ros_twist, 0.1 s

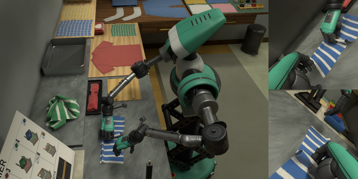R 509 149 14, 1 3 -100, 1 100 3, 2, tips 16 41 122, 21 57 124, 4 59 124, -12 56 122, -27 57 109. L 432 323 109, -8 2 -100, -95 31 8, 45, tips 15 -17 124, 21 -76 125, 4 -76 125, -13 -77 122, -28 -80 110. Base. Camera 440 1083 1210, -6 -75 -66, -100 8 0

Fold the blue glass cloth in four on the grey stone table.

right_twist: {linear: {x: 0.000, y: 0.000, z: 0.000}, angular: {x: 0.00, y: 0.00, z: 0.00}}
right_gripper: {position: 0.000}
right_thumb: {thumb_x: 0.000, thumb_y: 0.000, thumb_z: 0.000}
right_index: {index_x: 0.000, index_y: 0.000, index_z: 0.000}
right_middle: {middle_x: 0.000, middle_y: 0.000, middle_z: 0.000}
right_ring: {ring_x: 0.000, ring_y: 0.000, ring_z: 0.000}
right_little: {little_x: 0.000, little_y: 0.000, little_z: 0.000}
left_twist: {linear: {x: 0.000, y: 0.000, z: 0.000}, angular: {x: 0.00, y: 0.00, z: 0.00}}
left_gripper: {position: 0.045}
left_thumb: {thumb_x: 0.000, thumb_y: 0.000, thumb_z: 0.000}
left_index: {index_x: 0.000, index_y: 0.000, index_z: 0.000}
left_middle: {middle_x: 0.000, middle_y: 0.000, middle_z: 0.000}
left_ring: {ring_x: 0.000, ring_y: 0.000, ring_z: 0.000}
left_little: {little_x: 0.000, little_y: 0.000, little_z: 0.000}
cmd_vel: {linear: {x: 0.000, y: 0.000}, angular: {z: 0.00}}
